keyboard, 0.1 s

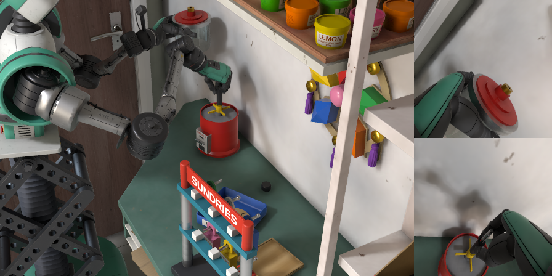R 38 934 1604, 6 97 23, 100 -7 4, 4, tips 15 32 124, 16 58 126, 7 45 63, -10 43 56, -22 42 51. L -55 791 1760, 98 11 19, 19 0 -98, 96, tips 13 14 122, 20 -112 120, 3 -110 125, -13 -109 121, -29 -104 102. Base. Camera 1147, 0 57 82, 100 0 0

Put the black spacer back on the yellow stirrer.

R> x4 L> x1
